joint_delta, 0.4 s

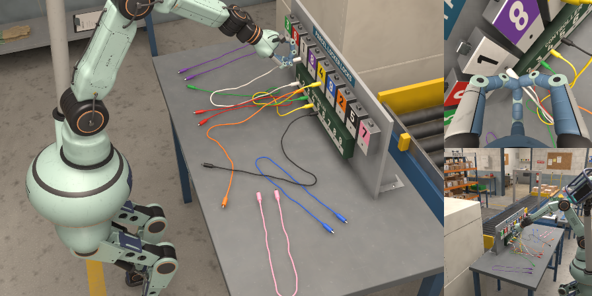R joints -12 17 100 -73 21 -112, 641 53 1035, 73 -17 -66, -68 -17 -71, 1, tips 0 -5 130, 9 4 133, -9 4 133. Torso joints 218. Base. Camera 71 -1322 2088, 16 70 -70, 96 -28 -6

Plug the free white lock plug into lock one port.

R504524461540502455499t500508495i483492486m517492486 B500500500
